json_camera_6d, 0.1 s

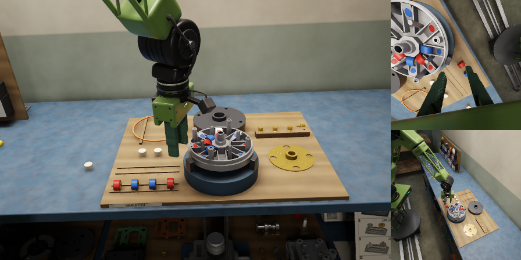R -37 42 752, 5 86 51, -34 50 -80, 43. Base. Camera 538, -4 -86 -51
{"arm": {"position": [-0.037, 0.042, 0.752], "rotation": [0.940, 0.136, -0.312, -0.337, 0.497, -0.800], "gripper": 0.043}, "base": [0.000, 0.000, 0.000]}

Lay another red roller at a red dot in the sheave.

{"arm": {"position": [-0.056, 0.074, 0.767], "rotation": [0.993, 0.022, -0.119, -0.113, 0.512, -0.851], "gripper": 0.043}, "base": [0.000, 0.000, 0.000]}
